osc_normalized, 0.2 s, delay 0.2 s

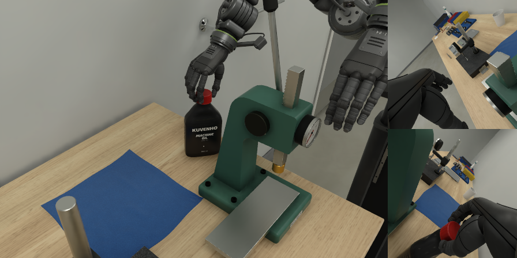R 403 -393 1075, 14 1 -99, 99 -6 13, 36, tips 13 17 104, 18 63 106, 3 69 106, -10 62 102, -24 63 92. L 470 -66 1218, 0 0 -100, -100 0 0, 81, tips 13 10 103, 18 -89 104, 3 -90 105, -11 -90 102, -24 -88 86. Camera 964 60 1513, -60 -53 -60, -66 75 0

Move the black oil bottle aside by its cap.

[0.000, 0.000, 0.000, 0.000, 0.000, 0.000, 0.23, 0.000, 0.008, -0.002, 0.000, -0.013, -0.002, 0.000, -0.011, 0.000, 0.000, -0.010, 0.000, 0.006, 0.010, 0.000, 0.000, 0.000, 0.000, 0.000, 0.000, 0.000, -1.00, 0.000, 0.000, 0.000, 0.000, 0.000, 0.000, 0.000, 0.000, 0.000, 0.000, 0.000, 0.000, 0.000, 0.000, 0.000]
